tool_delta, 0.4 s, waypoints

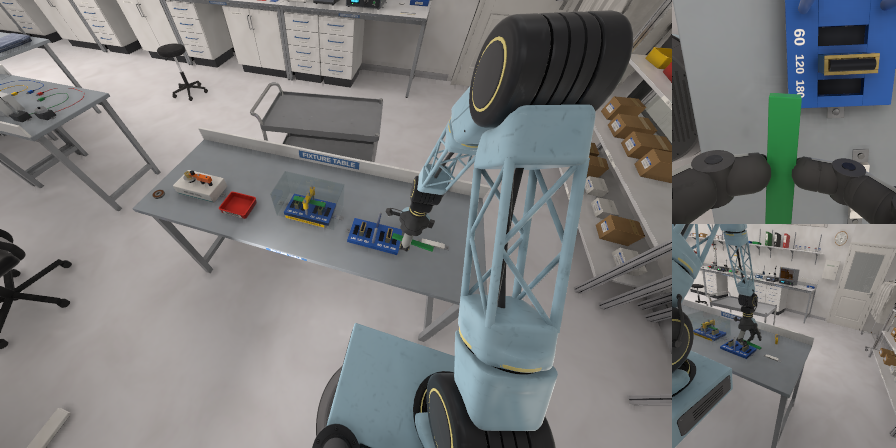R 274 822 525, 0 100 0, 39 0 92, 13, tips 0 -21 157, 30 98 175, 0 16 159, -30 98 175. Base. Camera 963, 0 81 59, 100 0 0

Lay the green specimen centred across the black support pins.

R597538467500500494487t500512494i500500500m500481489r500500500 B500500500
